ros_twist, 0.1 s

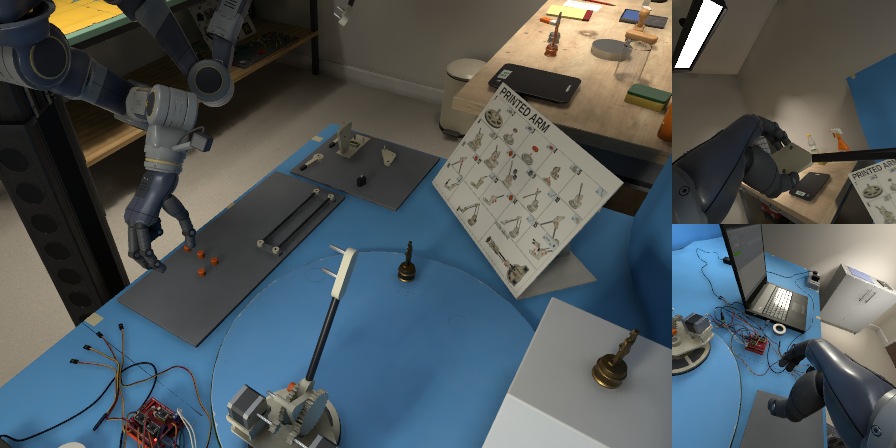R 298 -358 210, 27 -15 -95, -62 -79 -5, 50, tips 15 14 125, 23 80 126, 7 80 125, -10 40 66, -22 39 59. L 608 261 494, 81 -11 -58, -58 -25 -77, 38, tips 15 -18 124, 24 -71 125, 7 -71 125, -10 -43 56, -22 -42 51. Base. Camera 596 -991 816, -3 76 -65, 100 3 -1

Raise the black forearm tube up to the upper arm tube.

right_twist: {linear: {x: 0.000, y: 0.000, z: 0.000}, angular: {x: 0.00, y: 0.00, z: 0.00}}
right_gripper: {position: 0.050}
right_thumb: {thumb_x: 0.000, thumb_y: 0.000, thumb_z: 0.000}
right_index: {index_x: 0.000, index_y: 0.000, index_z: 0.000}
right_middle: {middle_x: 0.000, middle_y: 0.000, middle_z: 0.000}
right_ring: {ring_x: 0.000, ring_y: 0.000, ring_z: 0.000}
right_little: {little_x: 0.000, little_y: 0.000, little_z: 0.000}
left_twist: {linear: {x: -0.094, y: -0.121, z: -0.190}, angular: {x: 0.23, y: 0.47, z: -0.17}}
left_gripper: {position: 0.024}
left_thumb: {thumb_x: 0.000, thumb_y: 0.000, thumb_z: 0.000}
left_index: {index_x: 0.000, index_y: 0.000, index_z: 0.000}
left_middle: {middle_x: 0.000, middle_y: 0.000, middle_z: 0.000}
left_ring: {ring_x: 0.000, ring_y: 0.000, ring_z: 0.000}
left_little: {little_x: 0.000, little_y: 0.000, little_z: 0.000}
cmd_vel: {linear: {x: 0.000, y: 0.000}, angular: {z: 0.00}}
